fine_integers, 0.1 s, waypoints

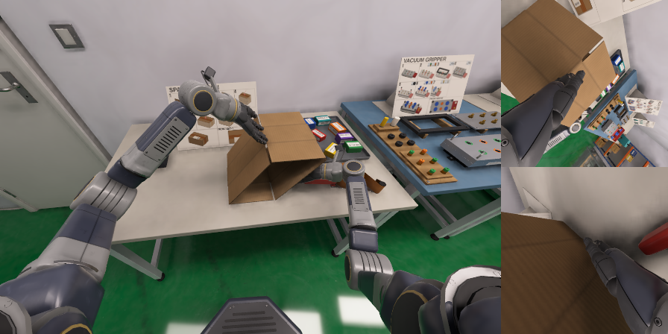R 593 -165 873, 19 94 29, 38 20 -90, 29, tips 56 104 74, 27 144 97, 4 152 104, -17 139 104, -40 122 85. L 593 -102 1094, 20 -98 3, -35 -5 93, 31, tips 55 -104 74, 27 -144 97, 3 -156 98, -20 -144 98, -40 -123 85. Base. Head -3 47. Camera 114 -5 1373, 68 -4 -73, -5 -100 0
59293,-16543,87340,-12893,-880,-4650,2892,5605,10382,7430,2688,14375,9654,410,15173,10386,-1699,13874,10428,-4018,12242,8488,59332,-10152,109374,15578,-1242,4508,3068,5527,-10424,7412,2669,-14351,9668,276,-15633,9811,-2002,-14447,9821,-3959,-12300,8465,0,0,0,-524,8197

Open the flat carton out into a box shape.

59214,-18041,87340,-12111,-677,-4866,2939,5562,10395,7421,2671,14294,9730,435,15315,10237,-1799,14474,9828,-4015,12244,8485,59175,-13147,107374,15122,-1103,4569,3226,5529,-10464,7429,2689,-14300,9704,243,-16022,9332,-1802,-14647,9521,-3956,-12301,8462,1,-3,-4,-661,8125
